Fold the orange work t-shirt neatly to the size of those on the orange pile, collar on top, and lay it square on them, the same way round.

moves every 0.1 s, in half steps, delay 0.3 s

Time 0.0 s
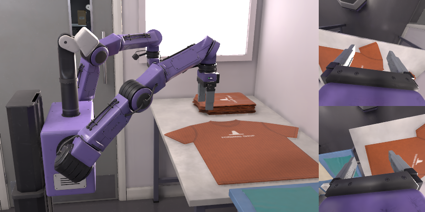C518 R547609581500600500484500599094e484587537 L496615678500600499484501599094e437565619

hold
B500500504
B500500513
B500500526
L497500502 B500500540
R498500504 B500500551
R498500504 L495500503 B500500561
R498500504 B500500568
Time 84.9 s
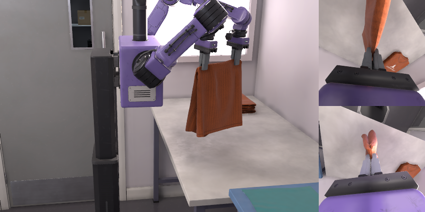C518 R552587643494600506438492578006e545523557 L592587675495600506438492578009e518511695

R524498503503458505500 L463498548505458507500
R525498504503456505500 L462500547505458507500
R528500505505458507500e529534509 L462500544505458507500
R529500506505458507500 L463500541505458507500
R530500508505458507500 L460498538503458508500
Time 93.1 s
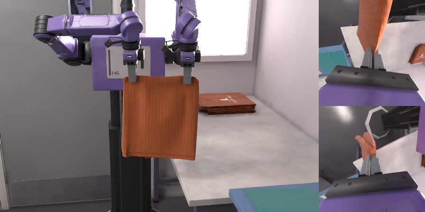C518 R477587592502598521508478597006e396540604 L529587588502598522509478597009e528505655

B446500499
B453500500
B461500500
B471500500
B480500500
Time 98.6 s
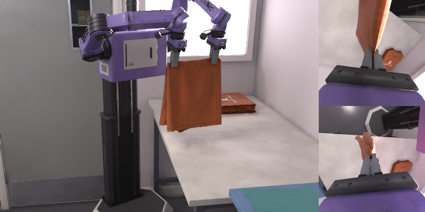C518 R521587659491598519458478588006e445540628 L568587681491598520458478588009e533505739

B500500587
B500500587
B500500587
B500500588
B500500587
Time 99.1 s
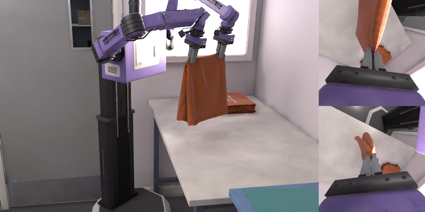C518 R543587681485598515433478571006e480540628 L580587717485598516432478570009e529505761

L498500501 B500500586
B500500584
B500500583
B500500580
R499500498 B500500578
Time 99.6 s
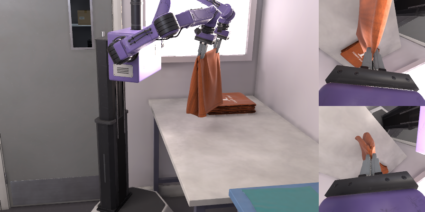C518 R556587710481598510414478546006e514540640 L580587756481598510414478545009e518505781

B500500574
L499498498 B500500571
B500500567
B500500563
B500500558
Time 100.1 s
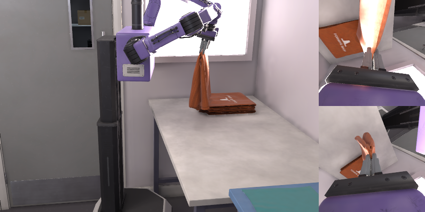C518 R560587739479598504404478518006e540540659 L570587790478598504404478518009e503505796

B500500554
B500500549
L500500497 B500500544
R500498497 B500500538
B500500532
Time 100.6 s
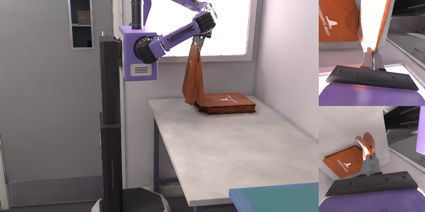C518 R557587761478598499402478496006e555540679 L555587813478598499403478496009e489505803

B500500526
B500500521
B500500515
R500500497500502500500 L502498499500502500500 B500500509
hold
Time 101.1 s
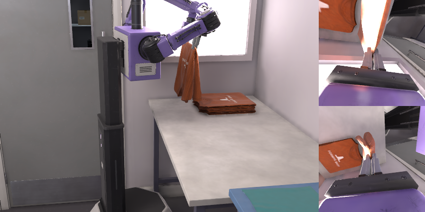C518 R553587774479598496404478483006e562540692 L544587824479598496404478483009e480505806

hold
L500500497
hold
hold
hold
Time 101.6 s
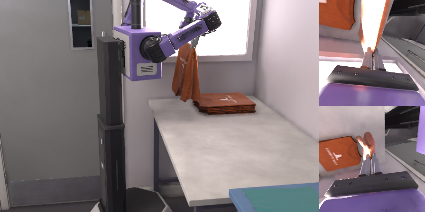C518 R552587776479598495404478481006e564540695 L541587827479598496404478481009e477505807

hold
hold
hold
hold
hold
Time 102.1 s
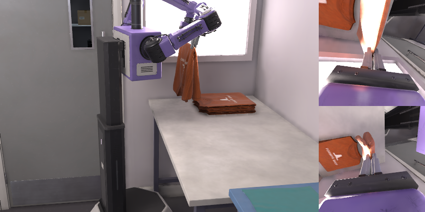C518 R552587776479598495404478481006e564540695 L541587827479598496404478481009e478505807

hold
hold
hold
hold
hold
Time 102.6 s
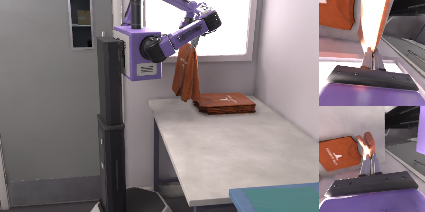C518 R552587776479598495404478481006e564540695 L541587827479598496404478481009e478505807

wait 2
R503502500 L504500499
R507504500 L507502500
R512506499 L514506500
R516508498 L519508499500502500500
R520510498502502499500 L524510500500502497500
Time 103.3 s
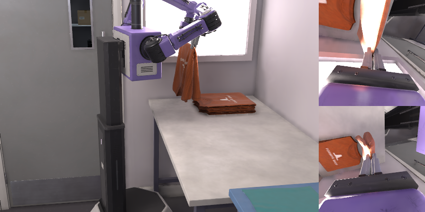C518 R552587776479598495404478481006e564540695 L542587827479598496404478481009e478505807

R523512498 L527512500500504497500
R526514499502504499500 L532514500
R530518501500504497500 L536518499500504497500
R534520500500504497500 L542522500
R537524501 L544524500500504497500
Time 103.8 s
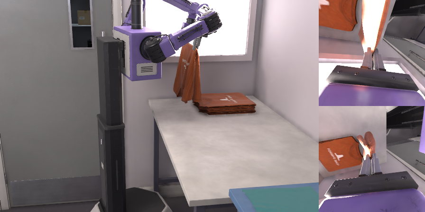C518 R555589776479598496404479481006e564541694 L545589827479598496404479482009e481506807

R540526501500502497500 L544526503500502497500
R541526503e511524505 L542526504
R540526504500500497500 L541528506500500497500
R539526507500500497500 L539528507
R539528507500500497500 L539528507502500496500
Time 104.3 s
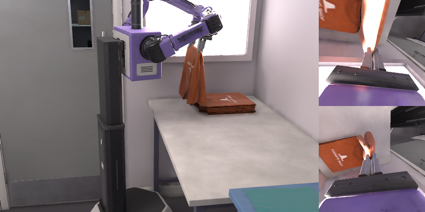C518 R562593776480598497403480484006e566543694 L554593827480598497403480484009e489510809

R539530507502500496500 L538528505
R538530505 L538528505502500496500
R538530505502500496500 L538530505499500496500
R538530505499500496500 L538530505
R537530508 L536532506500500497500
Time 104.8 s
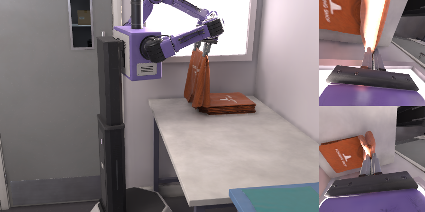C518 R571599777482598497403481484006e567548696 L562599828482598497403482484009e497515810

R537530508e505524514 L536532506500500497500
R536530506500500497500e507528510 L536532506502500496500
R536530506 L538530505
R537532503502500496500 L538530505502500496500
R538532505 L536532506
